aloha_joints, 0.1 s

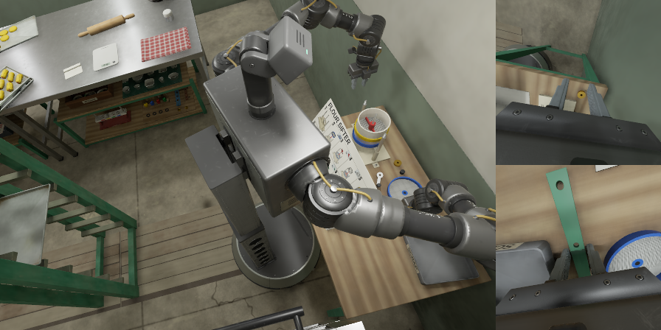R joints 82 46 -125 106 -51 -17 -19, 429 -345 14, 0 0 -100, 25 97 0, 32. L joints 92 18 -116 69 -66 10 38, 628 222 133, 0 0 -100, 97 -25 0, 36. Torso joints 880. Base. Camera -109 -432 1154, 10 48 -87, 87 -46 -15
[1.608, 0.323, -2.024, 1.206, -1.161, 0.179, 0.661, 0.33, 1.423, 0.803, -2.178, 1.852, -0.892, -0.289, -0.333, 0.29, 0.880, 0.000, 0.000, 0.000]

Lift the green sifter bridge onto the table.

[1.609, 0.323, -2.024, 1.208, -1.161, 0.178, 0.662, 0.33, 1.420, 0.803, -2.179, 1.851, -0.890, -0.291, -0.333, 0.36, 0.880, 0.000, 0.000, 0.000]
